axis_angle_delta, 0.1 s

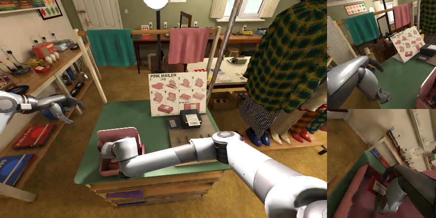R 439 202 873, 32 -3 -95, 22 97 5, 21, tips 17 20 108, 26 70 109, 6 45 63, -13 42 57. L 546 339 1073, 3 -37 -93, -95 26 -14, 40, tips 17 -7 124, 27 -85 125, 6 -44 75, -13 -40 67. Base. Head -6 43. Camera 133 -8 1455, 73 -7 -68, -10 -100 0

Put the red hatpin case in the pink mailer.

right position: 0.4 0.0 -3.2; rotation: 0.89 -0.39 -0.22 0.2; gripper: 0.5; thumb: 0.1 0.8 -0.3; index: -0.1 -1.0 -0.4; middle: 0.0 0.0 0.0; ring: 0.0 0.0 0.0
left position: 0.0 0.0 0.0; gripper: 4.0; thumb: 0.1 0.0 0.0; index: 0.0 -0.1 0.0; middle: 0.0 0.0 0.0; ring: 0.0 0.0 0.0
base: 0.0 0.0 0.0
head: 0.1 0.0
